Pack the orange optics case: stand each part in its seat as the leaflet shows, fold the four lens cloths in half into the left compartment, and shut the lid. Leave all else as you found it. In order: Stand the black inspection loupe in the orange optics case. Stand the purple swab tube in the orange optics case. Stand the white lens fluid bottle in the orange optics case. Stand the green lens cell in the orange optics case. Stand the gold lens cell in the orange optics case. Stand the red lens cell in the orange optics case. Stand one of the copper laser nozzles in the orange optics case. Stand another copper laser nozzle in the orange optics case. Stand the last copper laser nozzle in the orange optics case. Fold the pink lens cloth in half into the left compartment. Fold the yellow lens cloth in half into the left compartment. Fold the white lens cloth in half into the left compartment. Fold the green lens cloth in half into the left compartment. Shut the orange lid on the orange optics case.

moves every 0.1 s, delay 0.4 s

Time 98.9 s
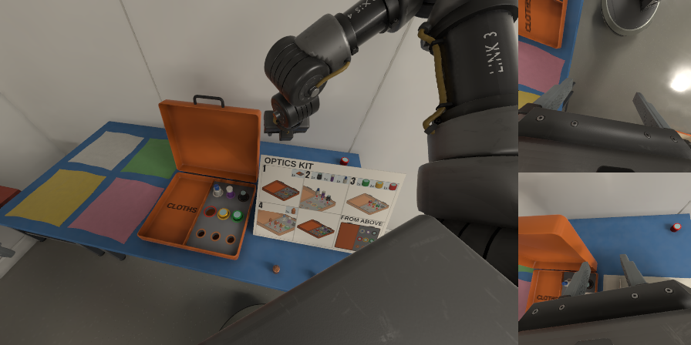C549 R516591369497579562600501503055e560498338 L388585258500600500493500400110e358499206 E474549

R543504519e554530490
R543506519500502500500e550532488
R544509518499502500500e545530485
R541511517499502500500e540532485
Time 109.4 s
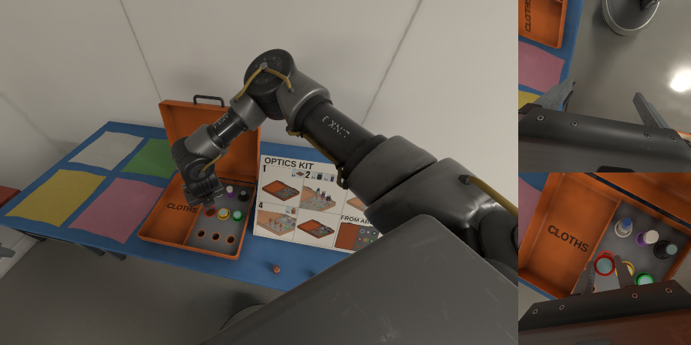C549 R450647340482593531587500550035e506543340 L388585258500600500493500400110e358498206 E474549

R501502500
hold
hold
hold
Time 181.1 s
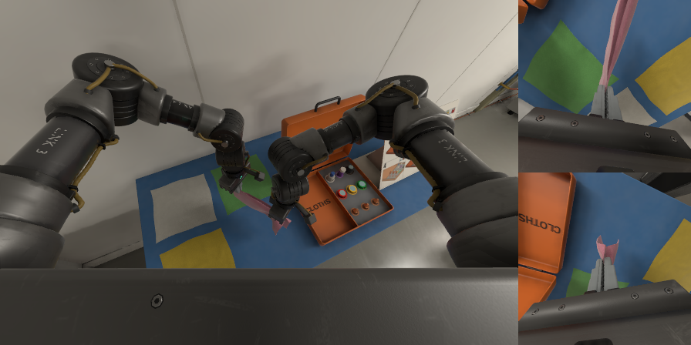C557 R517656304500600500446500416003e566563327 L478656328500600500447500415003e427554327 E500557

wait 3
B500500493
B500500479
R501500499500501500500 L501499500500501500500 B500500464
B500500452
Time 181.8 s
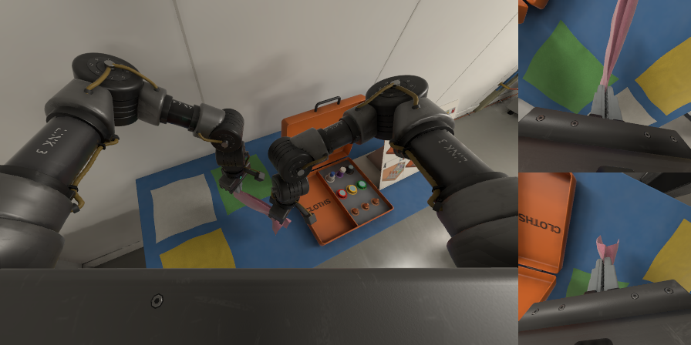C557 R517656304500600500446500416003e566563327 L478656328500600500447500415003e427554327 E500557

B500500442
R502500500 L502500500 B500500434
B500500430
B500500427
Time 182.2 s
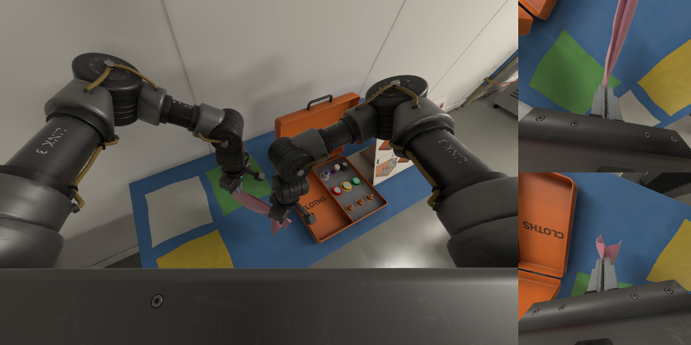C557 R517656304501600500446500416003e567563327 L479656328500600500446500416003e428553327 E500557

B500500430
B500500435
B500500443
B500500452
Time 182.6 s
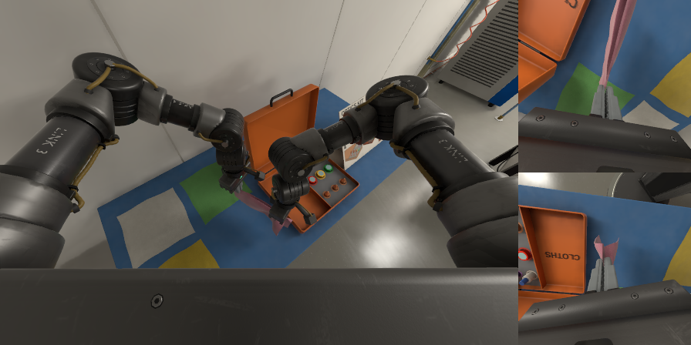C558 R517656303501600500445500416003e567563327 L478656328500600500446500416003e428553327 E500557

B500500464
B500500478
L498500500 B500500492
R498499500
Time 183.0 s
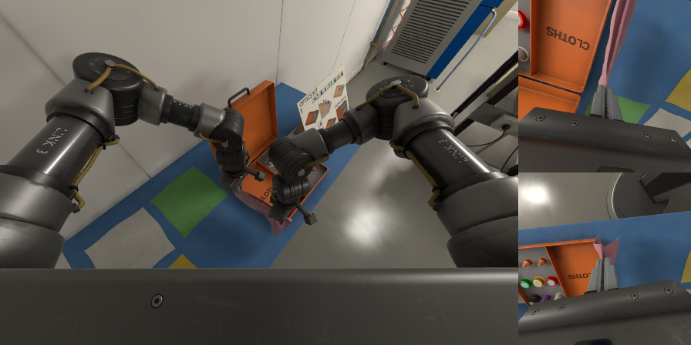C558 R517656303500600500445500416003e566563327 L478656328500600500446500416003e427553327 E500557

hold
R499500500
hold
hold
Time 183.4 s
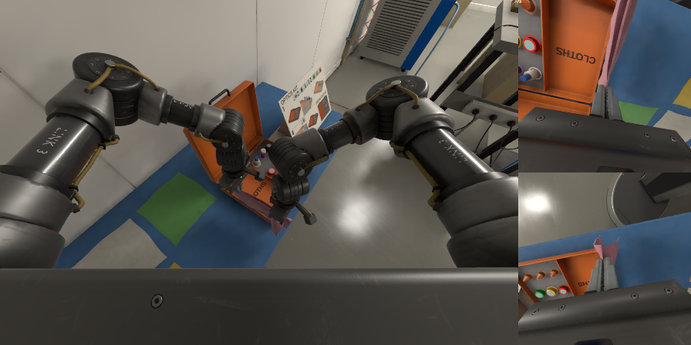C557 R517656304500600500445500416003e566563327 L478656328500600500446500416003e427553327 E500557

hold
hold
hold
hold
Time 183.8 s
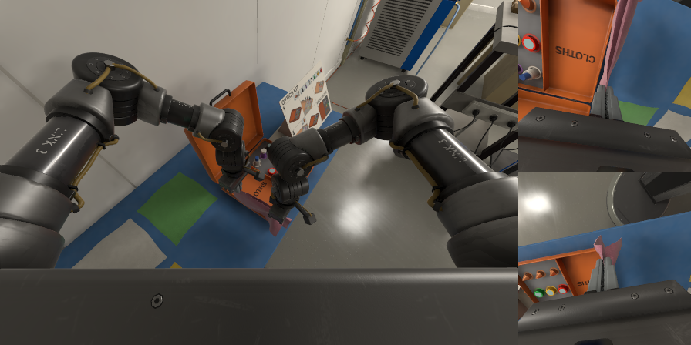C557 R517656304501600500445500416003e567563327 L478656328500600500446500416003e428553327 E500557

hold
hold
hold
hold
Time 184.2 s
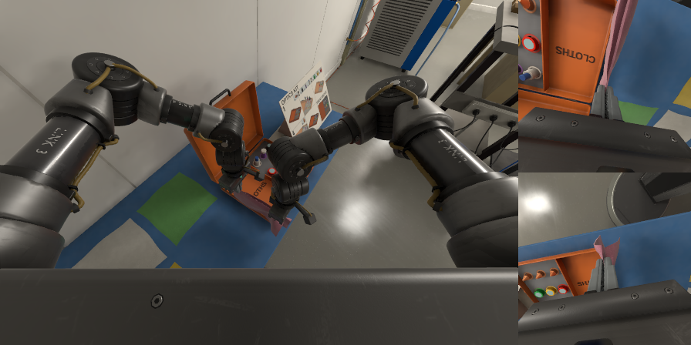C557 R517656304501600500445500416003e566563327 L478656328500600500446500416003e427553327 E500557

hold
R500500506e498492501 L500500506
R500500513501500499500e497485503 L500500514501501499500
R500500520502501499500e498488502 L500500521502501499500
R500500523e501492501 L500501524502501499500
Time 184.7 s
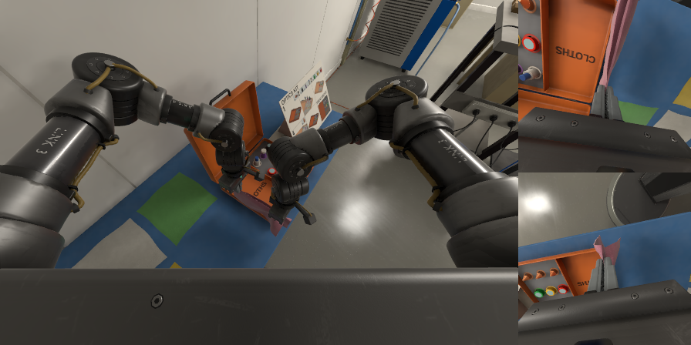C557 R517656304501600500445500416003e566563327 L478656328500600500446500416003e427553327 E500557

R500500525502501499500 L501501526502501499500
R501500525 L501500527502501499500
R501500525502501499500 L501500527502501498500
R501500525502501499500 L500500527502501498500
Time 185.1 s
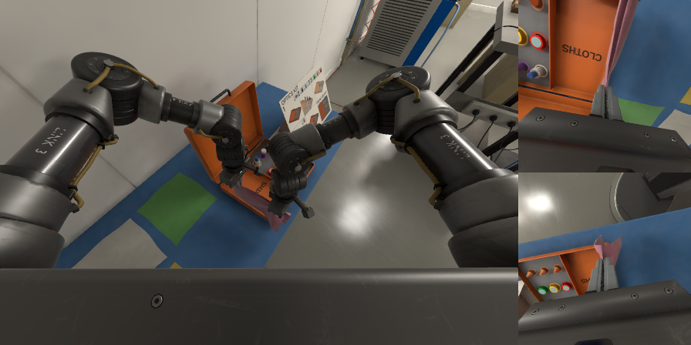C557 R517656310502600501445502417003e565559328 L478656335501600502446502416003e427553327 E500557

R500500525502501499500 L499501527502501499500
R500500526502501498500 L500500528502501499500
R500501525502501498500 L501500527502501499500
R501501524502501499500 L500500526503501499500
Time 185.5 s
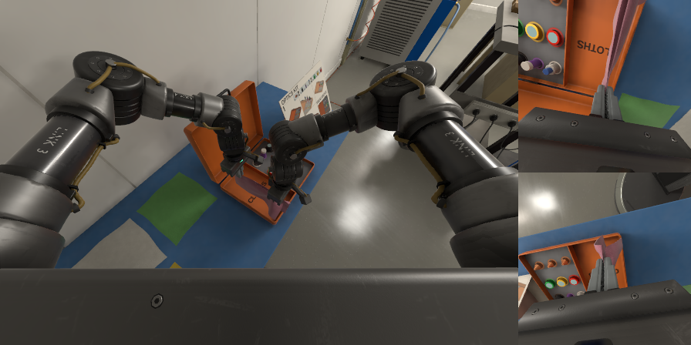C557 R517656320503600504444505417003e566557328 L478656346503600504444505417003e428553327 E500557

R501502522502500499500 L501503524503501499500
R502504521503500499500 L502505522503500499500
R503509517503500498500 L503508518503500498500
R504511513503500498500 L504510514503501498500
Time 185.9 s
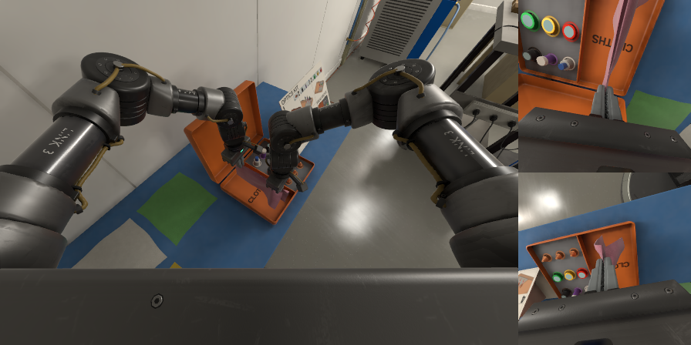C558 R517657331505600506443508418003e565556328 L479656358505600506443508418003e431554327 E500557

R505512509503500498500 L504512510503500498500
R505512507502500498500 L504512508
R504511505502500498500 L504511505502500499500
R504509504 L504509505502500499500
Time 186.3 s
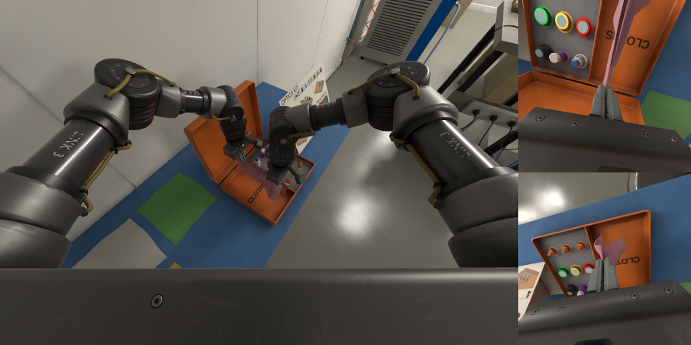C558 R517659340507599510443512419003e564557328 L480659366507599510443512419003e434556327 E500557

R503507503 L502506504502500499500
R502506502501500499500 L501505503
R501503501 L501503502
hold
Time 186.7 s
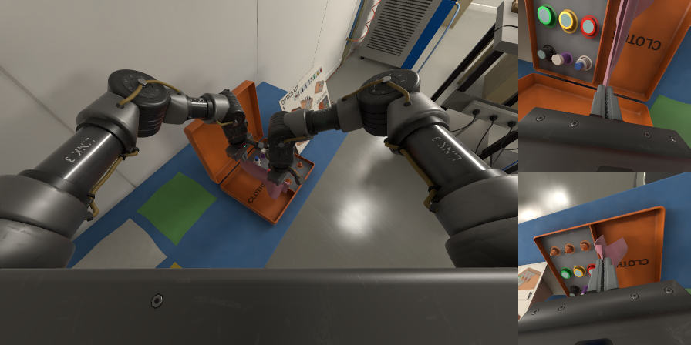C558 R519664343509599513444516419003e562560327 L482664369509599513444516419003e436561326 E500557

hold
hold
hold
hold
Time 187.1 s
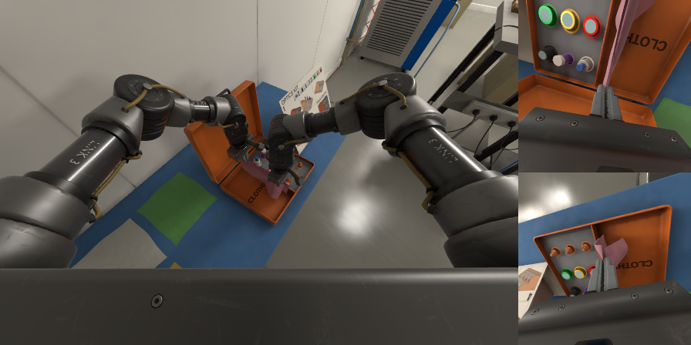C558 R520666344510599514444517419003e562562327 L482666371510599514444517419003e438563326 E500557

hold
hold
hold
hold
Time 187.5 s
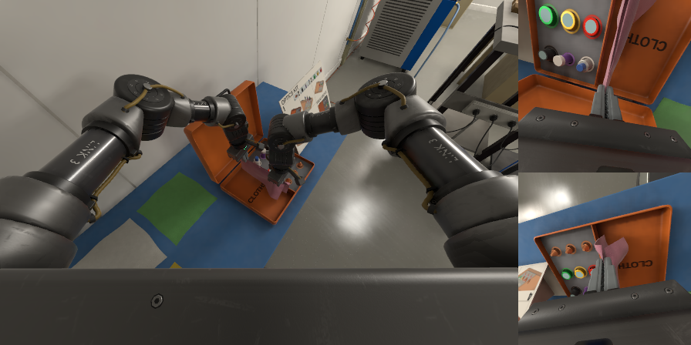C557 R520666344510599514444517419003e562562327 L482666371510599514444517419003e438563326 E500557

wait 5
R504504500501500500500 L503504500501500499500
R507508500502500499500 L506508500502500498500
R508510500502500498500 L507509500503501498500
R506509499502501498500 L506509499503501499500
R502507495502501499500 L501508495502500499500
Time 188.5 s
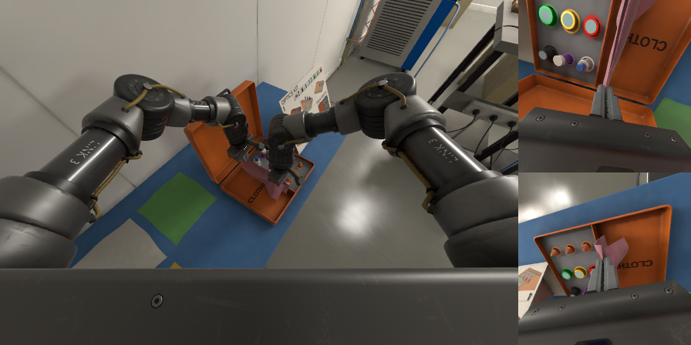C557 R520666344510598514444517419003e562562327 L482666371510599514444517419003e438563326 E500557

R497506491502500499500 L496506492502500499500
R494504490502500499500 L493504491502500498500
R492503490502500499500 L492503491
R493503490502500499500 L493503491502500499500
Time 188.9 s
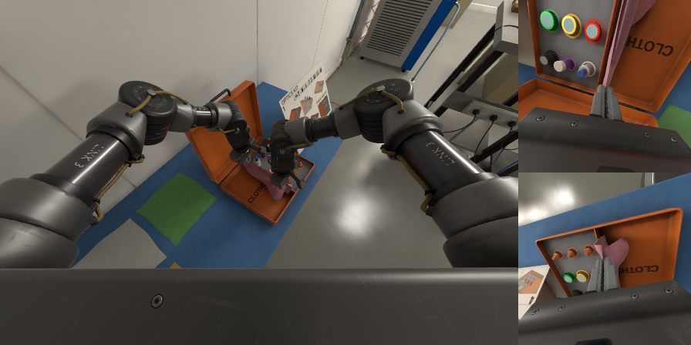C558 R523670344512598517444521420003e562565327 L485670370512598517444521420003e438566325 E500557

R494504491501500499500 L494503491502500499500
R494505491501500499500 L494504490
R494505491501500499500 L494505491501500499500
R494506491502500498500 L493506491502500499500
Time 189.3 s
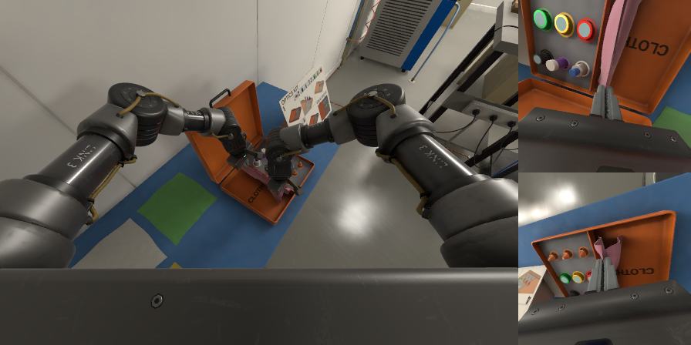C557 R520672340513597520444524421003e560567326 L483672366514597519444524421003e433567325 E500557

R494506491 L493507491
R494507491501500499500 L494508492501500499500
R495508492501500499500 L494508493501500499500
R495508493502500499500 L495508493502500499500
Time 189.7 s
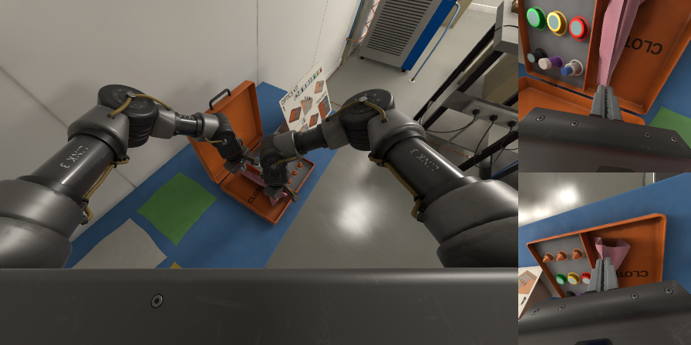C558 R518674336515597521444526421003e556570325 L480674362515596522445526421003e427567325 E500557

R495508493 L495508493
R495508492501501499500 L495508493501500499500
R495507493501500499500 L495507493501501499500
R496505494501500499500 L496506494
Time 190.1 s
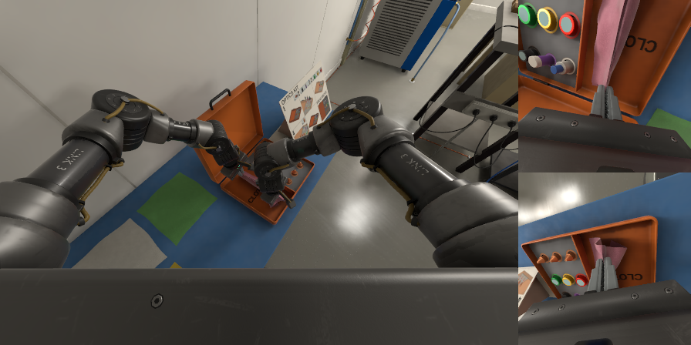C558 R515677333516596523445528421003e552573324 L478677359517596523445529421003e423570324 E500557

R498504496 L497503496501500499500
L498502498
R500501499
hold
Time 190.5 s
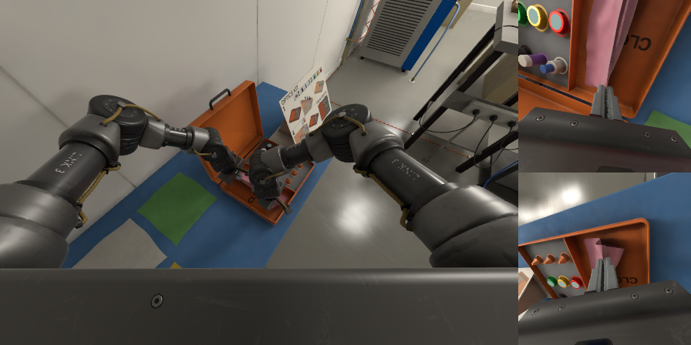C557 R513680330517595525445530422003e548576322 L475681356518595525445530422003e420572323 E500557

hold
R500493499499500501500e501492503 L499493500499500501500
R499486499498500502500 L499486499498500502500
R499480499497500502500 L498480499497500503500
R498476498495500503500 L498476498496500504500
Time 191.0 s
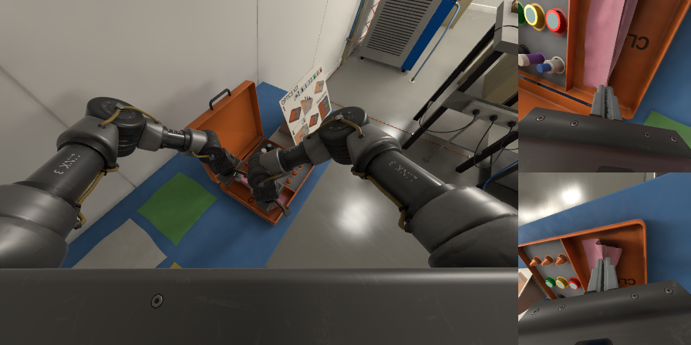C558 R512681329518595525445531422003e547578322 L475681355519595525445531422003e418573323 E500557

R498474497495500503500 L497473498495500504500
R497473497495500503500 L496473497495500504500
R496473495495500504500 L495473495495500504500
R494474493494500504500 L494474494495500504500
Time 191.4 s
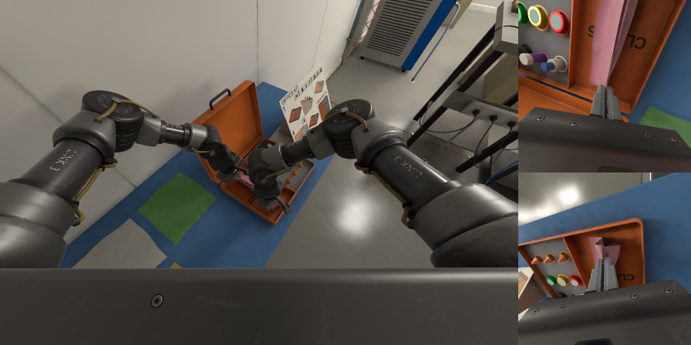C558 R512676329515596523445528421003e549573323 L474676355516596523445528421003e419569324 E500557

R493476491495500503500e504480504 L492476491495500503500
R491476488496500502500e496477503 L491476489496500503500
R490478486496500502500e492476502 L489478486496500503500
R489480484496501502500e495478502 L488480484496500503500
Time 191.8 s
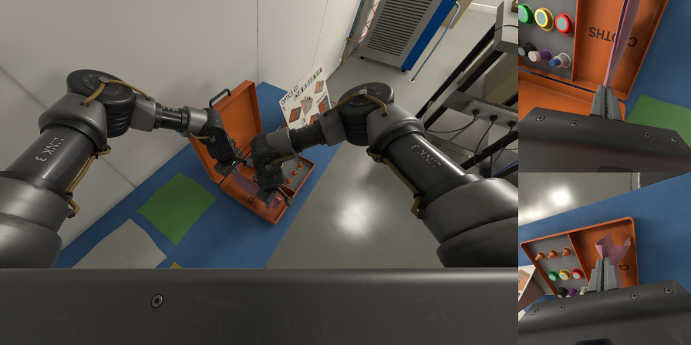C558 R510665327510598516444519420003e554565326 L473665354511598516443519420003e419559326 E500557

R488481483496501502500 L487481483496501502500
R488481482497500502500 L487481483497500502500
R488481482497500502500 L488481483497500502500
R489482482497500502500 L488482483497500503500
